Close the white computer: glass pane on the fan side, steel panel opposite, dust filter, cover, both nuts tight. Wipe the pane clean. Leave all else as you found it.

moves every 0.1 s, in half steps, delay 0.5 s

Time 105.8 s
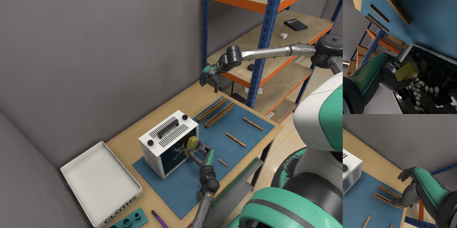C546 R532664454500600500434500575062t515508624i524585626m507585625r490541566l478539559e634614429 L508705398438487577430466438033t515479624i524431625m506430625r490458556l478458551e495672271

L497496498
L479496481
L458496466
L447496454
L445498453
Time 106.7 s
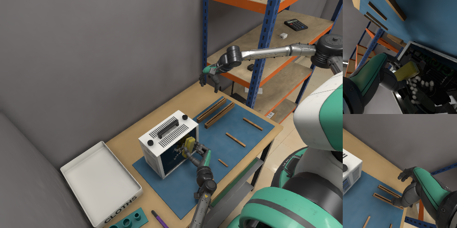C546 R532664454500600500434501575062t515508624i524585626m507585625r490541566l478539559e634614429 L505704397437487577430466437033t515479624i524431625m506430625r490458556l478458551e494670268

L486498492
L525498527
L551498549
L553500553
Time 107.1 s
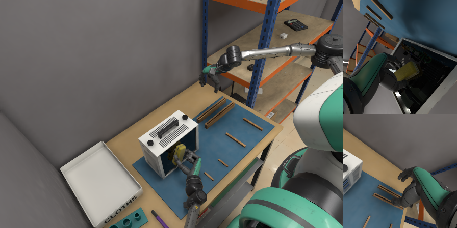C546 R532664454500600500434501575062t515508624i524585626m507585625r490541566l478539559e634614429 L494704387437487577430466437033t515479624i524431625m506430625r490458556l478458551e491664259

L553500553
L552500550
L550500550
L543500545
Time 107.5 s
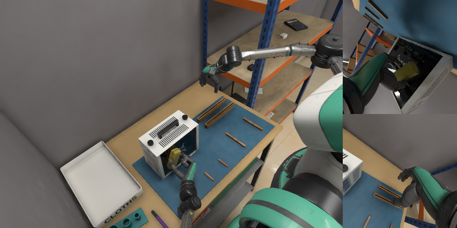C546 R532664453500600500434500575062t515508624i524585626m507585625r490541566l478539559e634614429 L489704384437487577430466437033t515479624i524431625m506430625r490457556l478458551e491663257

L509504514
L471508478i500506499
L445508456
L439502451
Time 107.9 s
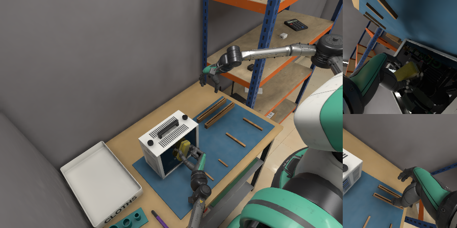C546 R532664453500600500434500575062t515508624i524585626m507585625r490541566l478539559e634614429 L500704394437487577430466437033t514479624i524432625m506431624r490457556l478458551e494670265

L439500451
L441500452
L441500452
L449500458
